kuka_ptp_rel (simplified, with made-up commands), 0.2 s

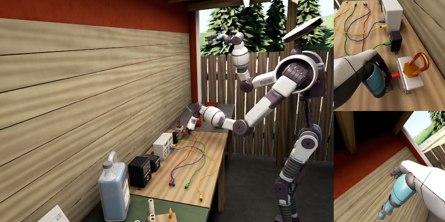R joints 75 10 -19 117 0 -90 93, 746 -80 1610, 80 56 -20, 60 -76 25, 119, tips 21 -14 152, 30 130 154, 6 130 155. L joints 43 8 -19 74 -9 -97 137, 817 230 837, 52 -15 -84, 35 -86 37, 0, tips 23 -47 133, 28 -66 136, 9 -56 78. Torso joints 555. Base. Camera -206 1795 1599, 59 -76 -28, -80 -60 -7

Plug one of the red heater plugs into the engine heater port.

R: PTP_REL {A1 0.08, A2 -0.01, A3 0.01, A4 0.05, A5 0.00, A6 -0.07, A7 -0.01}
L: PTP_REL {A1 -0.30, A2 0.10, A3 0.06, A4 0.75, A5 -0.03, A6 -0.37, A7 -0.06}
L: GRIP(0.1)
L: SET_thumb({thumb_x -0.9, thumb_y 3.5, thumb_z 2.0})
L: SET_index({index_x -1.0, index_y -2.8, index_z 2.0})
